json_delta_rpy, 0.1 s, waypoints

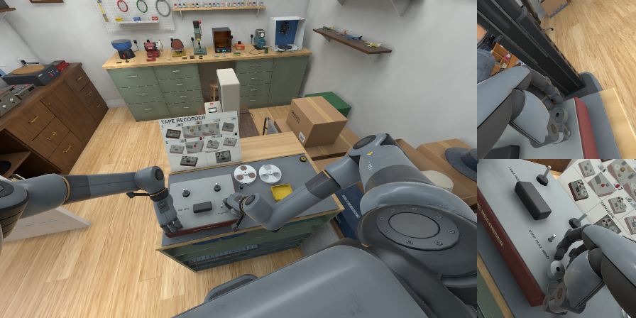R 405 -107 69, -1 1 -100, 95 32 -1, 20, tips 17 21 107, 26 71 109, 6 44 74, -13 40 66. L 436 159 85, 0 -1 -100, 98 17 0, 36, tips 16 -21 124, 26 -73 124, 6 -73 124, -15 -73 121. Base. Head -19 49. Camera 124 -27 754, 62 -22 -75, -33 -94 0

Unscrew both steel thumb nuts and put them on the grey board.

{"right": {"position": {"x": -4.2, "y": 0.9, "z": 0.4}, "rotation": {"roll": -0.5, "pitch": -0.5, "yaw": -39.3}, "grip": 0.22, "thumb": {"thumb_x": 0.1, "thumb_y": -0.4, "thumb_z": 0.0}, "index": {"index_x": 0.5, "index_y": 1.4, "index_z": 0.0}, "middle": {"middle_x": 0.0, "middle_y": 0.3, "middle_z": -1.0}, "ring": {"ring_x": -0.2, "ring_y": 0.1, "ring_z": -0.3}}, "left": {"position": {"x": 1.6, "y": -0.4, "z": 0.2}, "rotation": {"roll": 0.5, "pitch": -0.1, "yaw": -39.9}, "thumb": {"thumb_x": 0.0, "thumb_y": -0.1, "thumb_z": 0.0}, "index": {"index_x": 0.2, "index_y": 0.2, "index_z": 0.0}, "middle": {"middle_x": 0.0, "middle_y": -0.1, "middle_z": 0.0}, "ring": {"ring_x": 0.3, "ring_y": 0.4, "ring_z": -0.1}}, "base": {"forward": -0.1, "left": 0.0, "turn_left": 0.0}, "head": {"pan": 0.4, "tilt": 0.2}}
